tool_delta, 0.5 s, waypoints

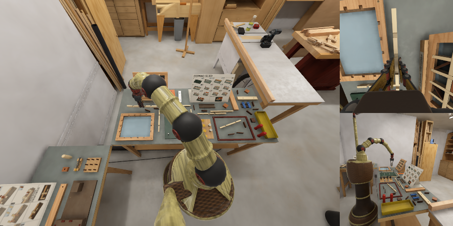R -266 913 606, 0 100 -2, 1 2 100, 11. Base. Camera 1884, 0 87 49, 100 0 0

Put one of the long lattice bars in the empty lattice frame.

R535392500508497498489 B500500500
